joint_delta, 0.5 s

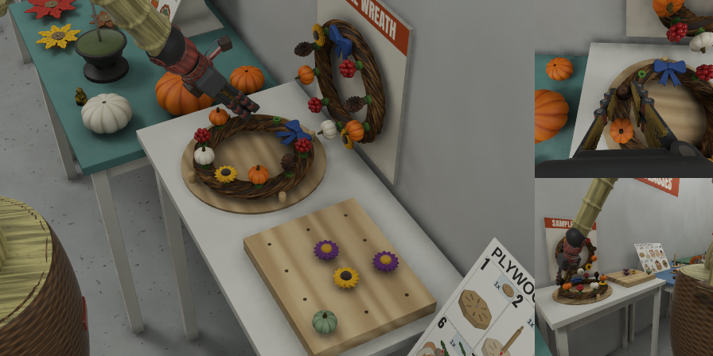R joints -46 22 50 76 85 -15 116, 579 462 47, 56 20 -81, 34 -94 0, 30. Torso joints 261. Base. Camera 399 -929 1151, 12 71 -69, 98 -19 -3

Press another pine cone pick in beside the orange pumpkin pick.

R502494481523514506483470 B500500500
